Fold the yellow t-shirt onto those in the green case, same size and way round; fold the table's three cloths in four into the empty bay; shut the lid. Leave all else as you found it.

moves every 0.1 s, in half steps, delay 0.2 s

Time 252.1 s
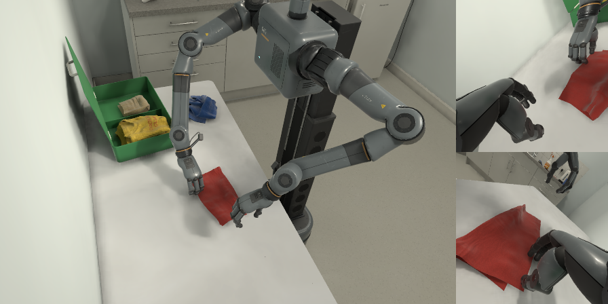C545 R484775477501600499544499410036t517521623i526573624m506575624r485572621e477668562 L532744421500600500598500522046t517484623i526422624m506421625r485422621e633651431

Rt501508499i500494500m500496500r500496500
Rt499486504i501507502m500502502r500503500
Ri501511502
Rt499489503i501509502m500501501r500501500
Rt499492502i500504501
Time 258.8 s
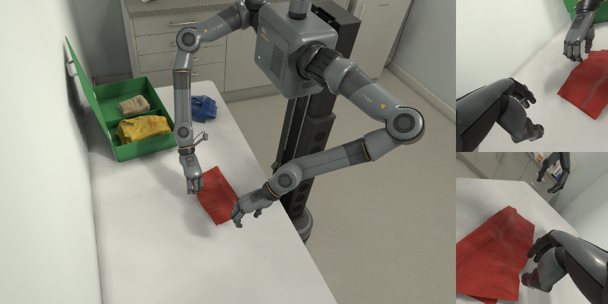C545 R484770473496600497535498406035t517521623i526572625m506572624r485573621e475664563 L532744420500600500598500522046t517484623i526422624m506421625r485422621e633651431

R499502498499502502500t500494500i501506500m500506500r499506500
R499502496t500499500i500501500m500501500r500501500
R499502496t500494500i501506500m500506500r499506500
R499502498t500499500i500501500m500501500r500501500
R499504498t500494500i501506500m500506500r499506500
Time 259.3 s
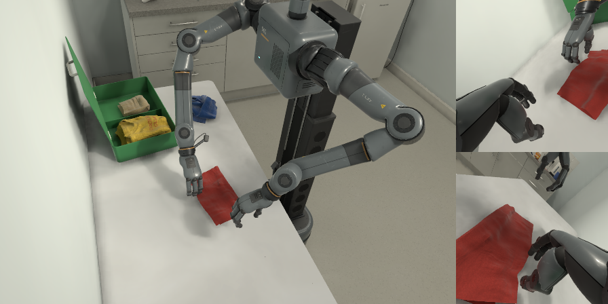C545 R484770472494600496533498406044t517517623i526577625m506577625r485578621e476665562 L532744420500600500598500522046t517484623i526422624m506421625r485422621e633651431

R499506496t500499500i500501500m500501500r500501500
R499506496t500494500i501506500m500506500r499506500
R499506498t500498500i500501500m500501500r500501500
R501506498t500494500i501506500m500506500r499506500
R501506498t500499500i500501500m500501500r500501500
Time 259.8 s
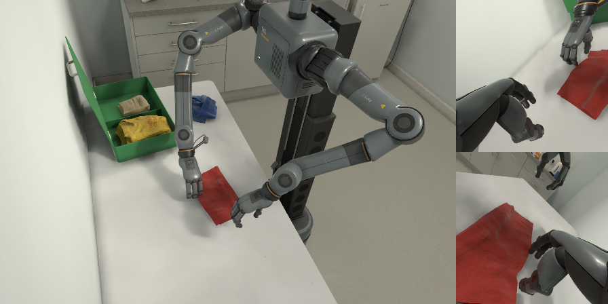C545 R484772471494600496533498406057t517511624i527584625m506584625r484584621e476666561 L532744420500600500598500522046t517484623i526422624m506421625r485422621e633651431

R499504498t500494500i501506500m500506500r499506500
Rt500489500i501509500m500510500r499510500
R500506500i501509500m500510500
R500510500
R500510500i500502500
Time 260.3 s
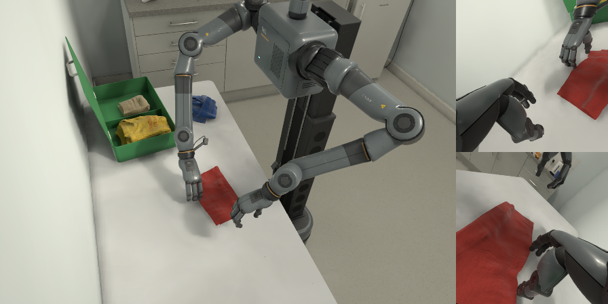C545 R483773470494600496533498406076t517501624i528593625m506593625r483594621e477667561 L532745420500600500598500522046t517484623i526422624m506421625r485422621e633651431

R500508500
R500506500
R500504500
hold
R500502500
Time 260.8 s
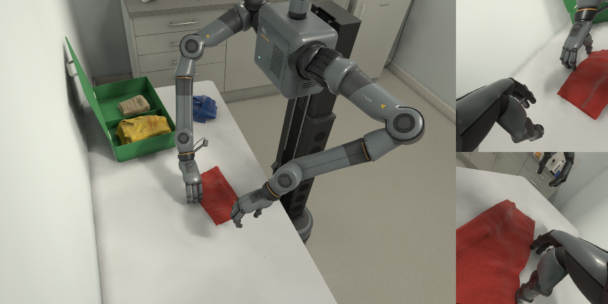C545 R483775470494600496533498406083t516497624i528596625m506597625r483596621e478670560 L532744420500600500598500522046t517484623i526422624m506421625r485422621e633651431

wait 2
R501502502t501500500i500501500m500501500r500501500
R503502503t501498500i500502500m500502500r500502500
R506502506
R508502509t501497500i500502500m500502500r500503500
R508502509m500502500
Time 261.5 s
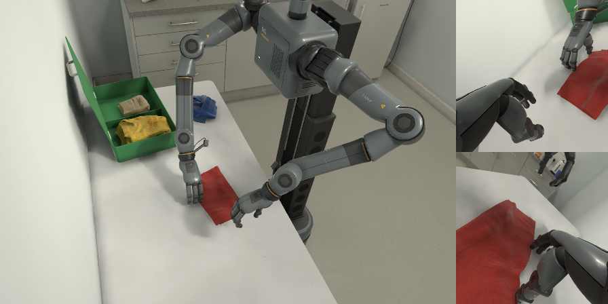C545 R484775470494600496533498406086t516495623i528598625m506598625r483598621e478669560 L532745420500600500598500522046t517484623i526422624m506421625r485422621e633651431

R508502509t501497500i500502500m500502500r500502500
R508502509
R508502509m500501500r500501500
Rt502500500m500501500
R503502503
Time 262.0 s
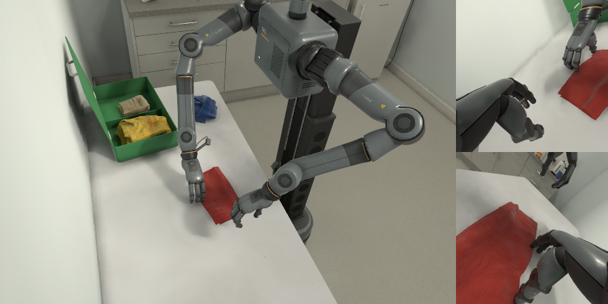C545 R486775472494600496533498406093t516491623i529601625m506600625r483600621e477669562 L532745420500600500598500522046t517484623i526422624m506421625r485422621e633651431

Rt502501500
Rt501502500
hold
Rt501503501
Rt500502501r500501500
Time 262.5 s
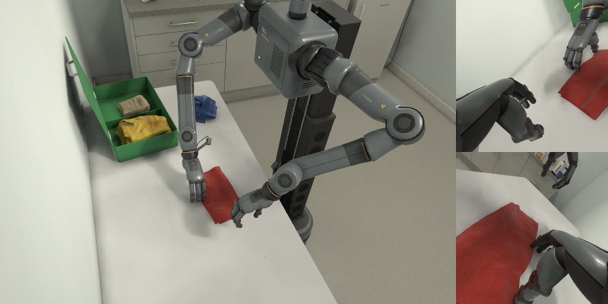C545 R486775473494600496533498406094t517491623i529601625m506601625r483601621e477669563 L532744420500600500598500522046t517484623i526422624m506421625r485422621e633651431

R504502501
R505502504t500502500i500501500m500501500
R507502504t501503500
R509502505i500501500m500502500r500501500
R511502505t501503500m500501500
R510500507
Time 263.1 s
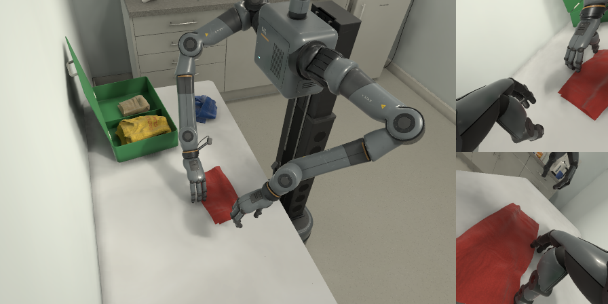C545 R487775473494600496533498406093t517492623i529602625m506602625r483602621e477669563 L532745420500600500598500522046t517484623i526422624m506421625r485422621e633651431

R508500507t502502500m500501500r500501500
R507502504
R506502502
R505500504
hold
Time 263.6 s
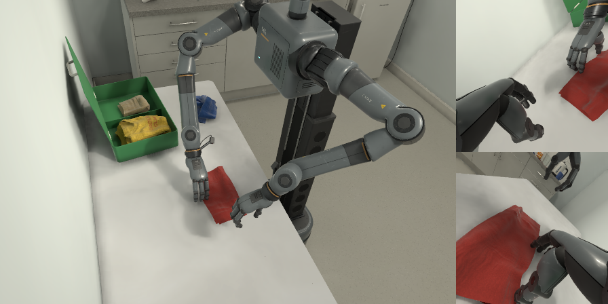C545 R490775475494600496533498406091t518495623i529602625m506603625r482603621e477669564 L532744420500600500598500522046t517484623i526422624m506421625r485422621e633651431

hold
hold
Rt500500501
hold
hold
R500502500t499500500
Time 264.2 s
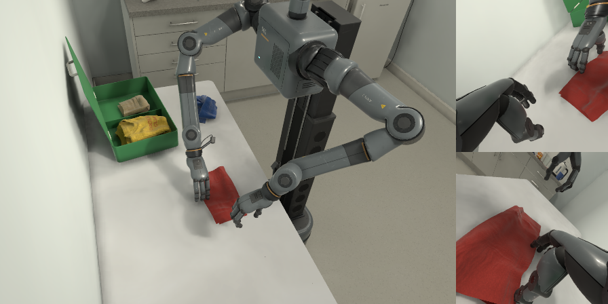C545 R490775475494600496533498406092t518495623i529602625m506603625r482603621e476669565 L532744420500600500598500522046t517484623i526422624m506421625r485422621e633651431

Rt499502500i500499500m500498500r500498500
R500496500t499501500m500499500r500499500
R500486500t499503501i500499500m500497500r500498500
R504480499t500500501i500499500m500498500
R509480499m500499500r500500499
R514482496501500498500r500497500
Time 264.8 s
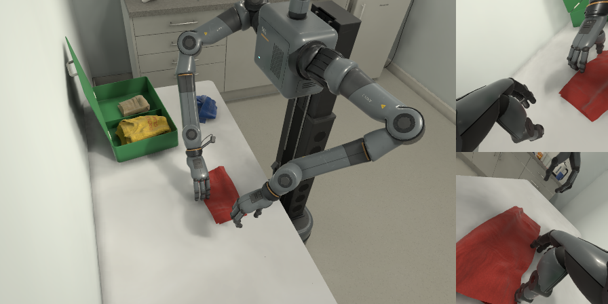C545 R491774475494600496533498406089t517496624i529601625m506602625r482602621e476668565 L532745420500600500598500522046t517484623i526422624m506421625r485422621e633651431

R517484491501500496500t500506501i500497501m500499500r500495500
R524488489502500494500t500501499i500497500m500497500r500497500
R529492488504500495500t500501499i500496500m500495500r500496500
R531492487503500497500t500500499m500495500r500495500
R532494485501498496500t500503500i500497500m500495500
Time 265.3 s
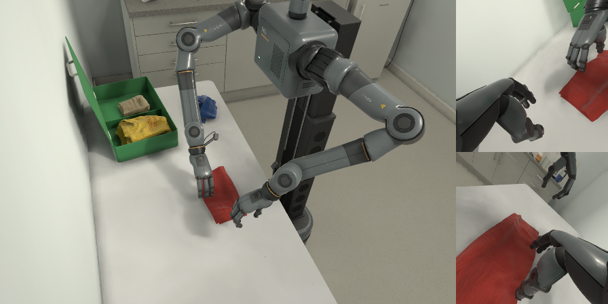C545 R495770474497600497533498406083t517499625i528598625m506600625r483597621e475664563 L532744420500600500598500522046t517484623i526422624m506421625r485422621e633651431

R531498487501498496500t500504500i500497500m500495500r500495500
R529500488501500496500t500504500i500497500m500495500r500496500
R531504488t500504500i500497500m500495500r500496500
R531506488t499504500i500497500m500495500r500496500
R528510490t499504500i500497500m500495500r500496500
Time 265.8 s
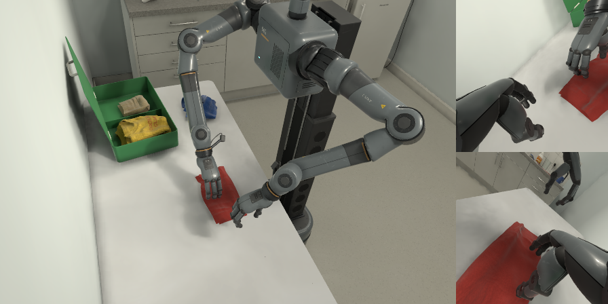C545 R503768470500600498533498406073t517502624i528593625m506591625r484590621e477662557 L532744420500600500598500522046t517484623i526422624m506421625r485422621e633651431

R526510491i500497500m500496500r500497500
R519508493t500503500i500497500r500498500
R514508496t500503500i500497500r500498500
R509512499i500497500m500499500
R508516500i500496500
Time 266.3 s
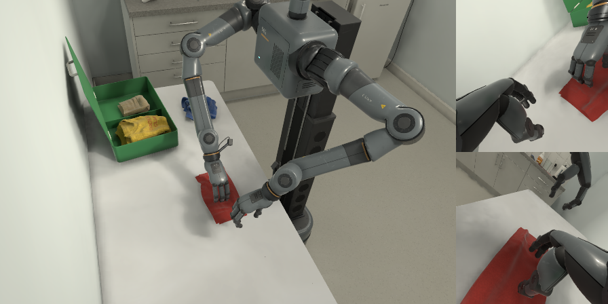C545 R510771467501600499533498406063t517507624i527588625m506585625r484585621e480665554 L532745420500600500598500522046t517484623i526422624m506421625r485422621e633651431

R504516499t500503500i500499500m500498500
R501512498t500499500m500499500
R500510500t500502500i500499500
R499508502t500499500m500501500
hold
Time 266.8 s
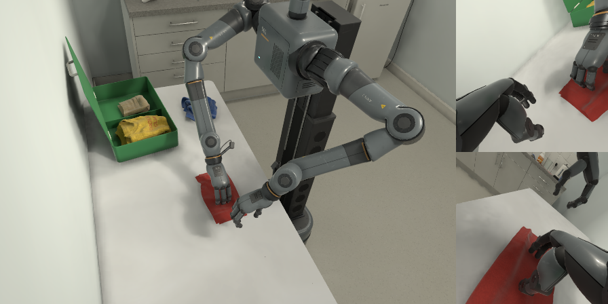C545 R512774467501600498533498406057t517510624i527585625m506583625r484584621e482668553 L532744420500600500598500522046t517484623i526422624m506421625r485422621e633651431

Rt501500500
R500504500
hold
Rm500499500r500499500
Rt500502500r500495500
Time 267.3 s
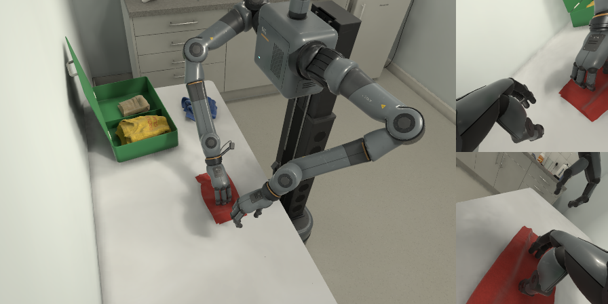C545 R512775467501600499533499406058t516510624i527584625m506584625r484584621e482669553 L532745420500600500598500522046t517484623i526422624m506421625r485422621e633651431

Rt501509500i500496500m500497500
Rt501516498i499492499m500495499r500496500
Rt502520498i499490499m500494499r500497500
Rt501518497i499490499m500493499r500495500
Rt501510498i499492499m500493499r501493500
Rt500502500m500494500r501492500
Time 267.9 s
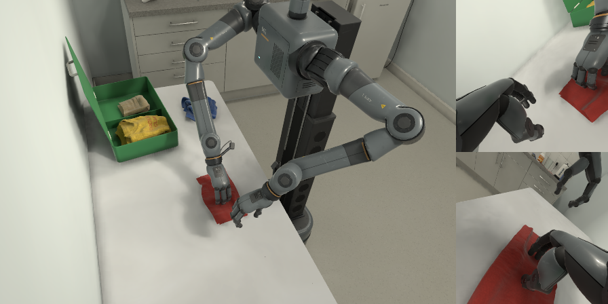C545 R512775467500600499533499406038t517523623i526576624m506579624r485578621e482669553 L532744420500600500598500522046t517484623i526422624m506421625r485422621e633651431

Rt499497501i500498500r501493500
Rt499495502i500500501m500498501
Rm500498501r500497500
Rt500496501i500501500m500499500r500499500
Rt500493501i500504500m500502500r500504500
